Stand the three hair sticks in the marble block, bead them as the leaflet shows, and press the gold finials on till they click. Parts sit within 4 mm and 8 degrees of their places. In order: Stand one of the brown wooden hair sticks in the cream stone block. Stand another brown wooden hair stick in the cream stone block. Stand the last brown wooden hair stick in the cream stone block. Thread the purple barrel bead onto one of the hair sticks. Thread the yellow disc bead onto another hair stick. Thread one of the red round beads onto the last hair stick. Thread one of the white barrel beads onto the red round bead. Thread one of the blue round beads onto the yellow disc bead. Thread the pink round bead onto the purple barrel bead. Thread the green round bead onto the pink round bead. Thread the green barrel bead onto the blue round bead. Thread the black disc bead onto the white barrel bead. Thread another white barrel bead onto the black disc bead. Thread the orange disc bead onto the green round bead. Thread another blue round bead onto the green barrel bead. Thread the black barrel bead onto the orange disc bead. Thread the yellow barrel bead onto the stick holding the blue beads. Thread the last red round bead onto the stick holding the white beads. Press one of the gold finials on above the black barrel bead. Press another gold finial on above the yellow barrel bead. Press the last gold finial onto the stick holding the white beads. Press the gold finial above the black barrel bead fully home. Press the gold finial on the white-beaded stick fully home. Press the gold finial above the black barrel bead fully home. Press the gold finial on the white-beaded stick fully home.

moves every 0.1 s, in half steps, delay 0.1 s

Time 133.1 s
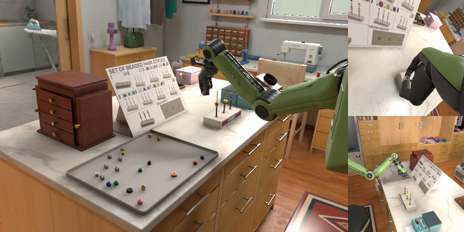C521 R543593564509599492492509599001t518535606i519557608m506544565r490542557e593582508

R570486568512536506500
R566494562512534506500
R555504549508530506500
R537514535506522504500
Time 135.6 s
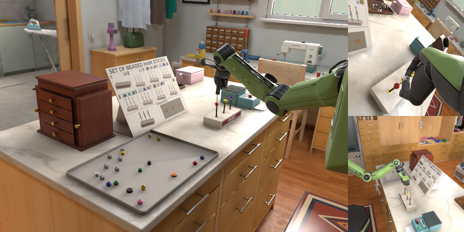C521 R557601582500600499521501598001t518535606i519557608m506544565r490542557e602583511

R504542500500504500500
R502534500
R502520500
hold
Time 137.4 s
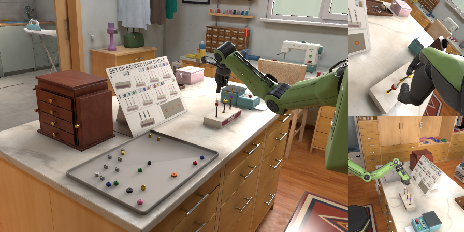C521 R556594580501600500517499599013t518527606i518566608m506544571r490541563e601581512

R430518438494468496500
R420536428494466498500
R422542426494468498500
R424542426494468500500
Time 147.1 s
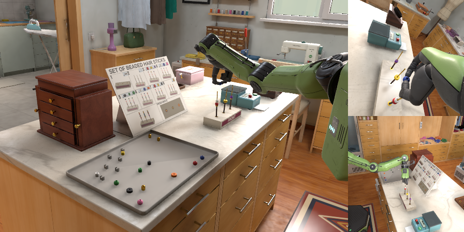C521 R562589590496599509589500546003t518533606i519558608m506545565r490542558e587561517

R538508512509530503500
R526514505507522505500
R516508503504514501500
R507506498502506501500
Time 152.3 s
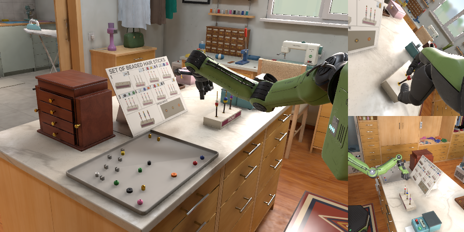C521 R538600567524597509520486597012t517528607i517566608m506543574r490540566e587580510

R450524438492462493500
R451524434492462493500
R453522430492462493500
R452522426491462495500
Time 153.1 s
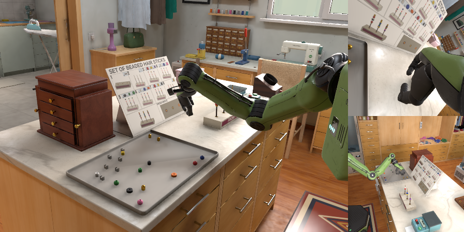C521 R519608536526596513464497593012t517528607i517566608m506543574r490540566e582594499

R454520407490462499500
R456520404489462500500
R456518402489462500500
R458518398489462500500
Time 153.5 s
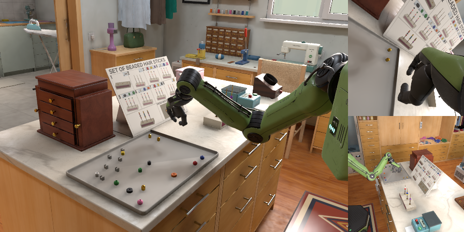C521 R510612517523596513440504580012t517528607i517566608m506543574r490540566e578602490

R458518396489462502500
R459518394488462504500
R460516392488462504500
R462516391488464504500
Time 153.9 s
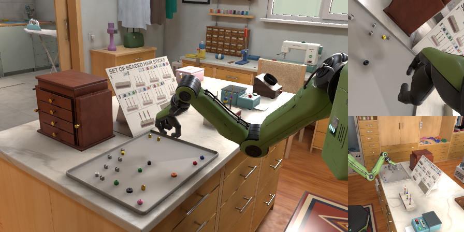C521 R502615495518598511420508559012t517528607i517566608m506543574r490540566e573609476

R463514389487464506500
R466514388487464506500
R466514388489464507500
R468516387488464509500
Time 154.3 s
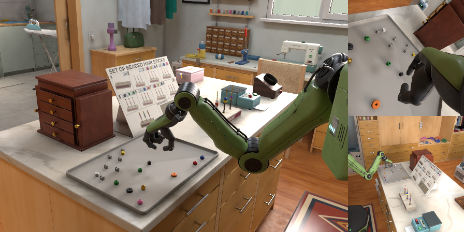C521 R495618472512599507407508535012t517528607i517566608m506543574r490540566e569614460

R468516387488466509500
R470518387488466509500
R472520388491466507500
R474526393493466508500
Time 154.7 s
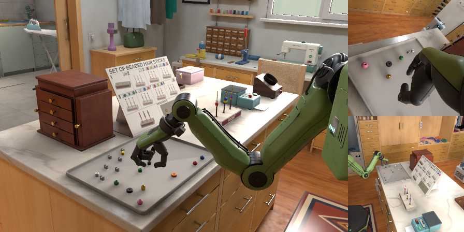C521 R488621449505600501401505510012t517528607i517566608m506543574r490540566e568616443

R475530402495468509500
R482532426498474506500
R489528454501482504500
R495518479501490503500
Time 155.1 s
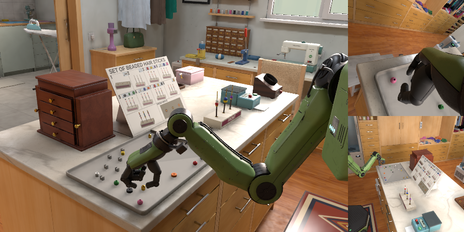C521 R484627434500600500400500491012t517528607i517566608m506543574r490540566e569617431

R499508491
hold
hold
hold
Rt500498504i499504506
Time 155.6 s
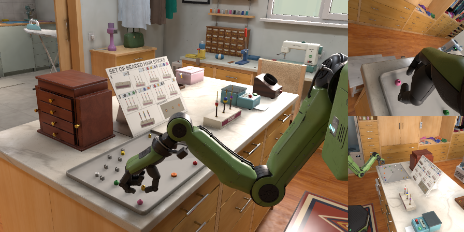C521 R484627432500600500401500489012t517528607i517566608m506543574r490540566e570617430

Rt500487513i497516514
Rt501476517i498530516
Rt500468512i499533508
Rt498473504i501521501
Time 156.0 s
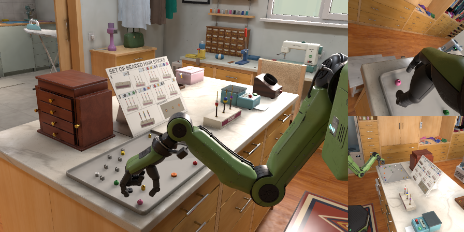C521 R484627432500600500401500489051t518504624i515597625m506543574r490540566e570617430

Ri500509498
Rt498493498i500502499
hold
hold
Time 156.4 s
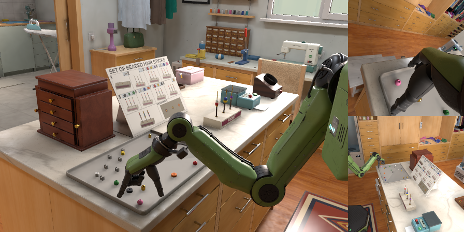C521 R484627432500600500401500489070t515488623i515602625m506543574r490540566e570617430

hold
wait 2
R497482501499504504500t500513502i500493501
R496464505495510509500t500518502i500489501
R499468508489518507500t500516501i500491500
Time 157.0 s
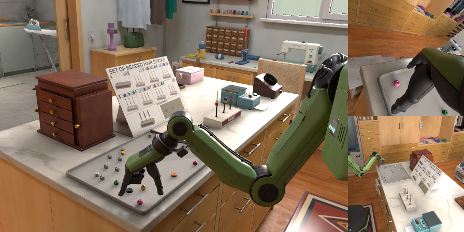C521 R484623433497600498400497492055t515498625i515594627m506543574r490540566e569617431

R505486510484526503500t500512500
R507500511482528498500t500511500i500495499
R507510511482528496500t500514500i500491500
R506512508485522495500t500511500i500490500
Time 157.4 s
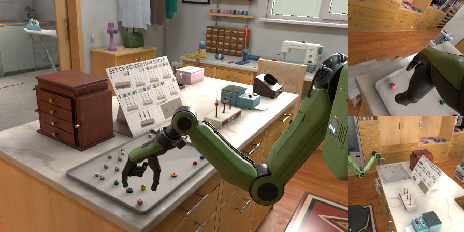C521 R485622434496599487401497512035t515514625i515585626m506543574r490540566e570618433

R504512506491516497500t500509500i500490500
Rt500508500i500489500
R501504503499502497500t500507500i500487500
Rt500502499i500494499r500500499
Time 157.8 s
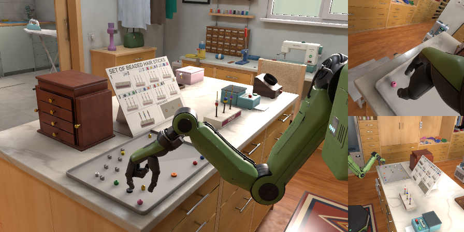C521 R485623435497598483402500519018t515525625i515571626m507543574r490540566e571618434

R500502500500500500500t500501500i500495500r499500500
R499504497t500502499i500495499r499500500
R497516484500494500500t500501500i500498500r500500501
R494530475500490500500t500503499i500496499r501500500
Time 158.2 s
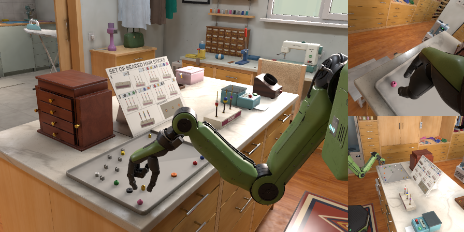C521 R485624434497598483402500518012t515527624i515565625m507543574r489540566e571618433

R495542477500492500500t500500501i500501500
R498540489
R499526496
hold
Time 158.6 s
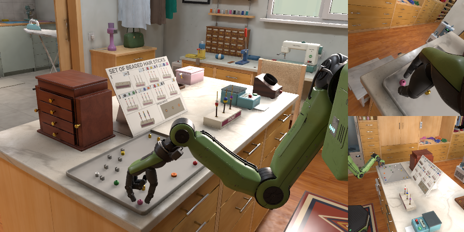C521 R484631431498598483401500514013t515527625i515566625m507543574r490540566e574619431

hold
Rt500500499
Rt500506499i500497500
Ri500496500
Rt500504500i500496500
Rt500503500i500496500
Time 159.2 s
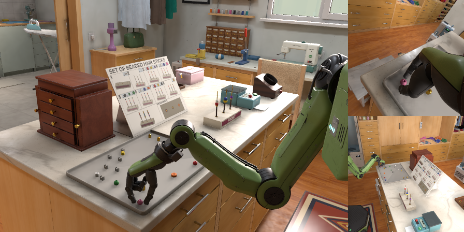C521 R484631431498598483401500514006t515532624i515563625m507543574r490540566e574619430

Rt499503500i500496500
Rt500503500i501495500
Rt500502499i500497499
Rt501506498i501493497m500500497r500500497
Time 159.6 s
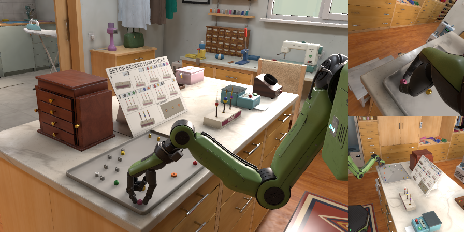C521 R484631431498598483401500514004t515533624i516561626m507543574r490540566e574619430

R500500500
R500482500t501508498m500500497r500500497
R501462504i501494499m500500497r500500497
R503448529501508498500m500500497
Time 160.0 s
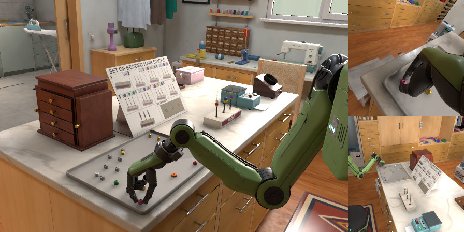C521 R484628431498598482401500514003t515533624i516559625m507544571r490540563e572619431

R506446555501518496500t500505499i500496499m500500497r500500497
R511458582505526493500t500504499i500497499m500500497r499501498
R516472599508528490500m500500499
R519482607512528489500r500501500
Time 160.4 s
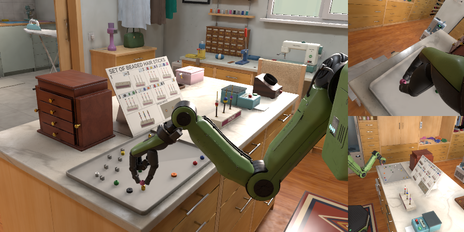C521 R486619444499599485404503528003t515533624i516560625m507544567r490541559e567616443

R521486607512528489500t501504499r500500501
R521490607512528489500
R523490610512528489500
R524492611514528490500
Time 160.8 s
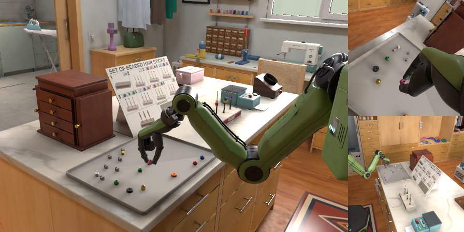C521 R490615466504600493412507547004t516533624i516560625m507544567r490541560e567613459

R527490609512530489500
R528490607512532491500
R528490607512532491500
R531492609512532491500
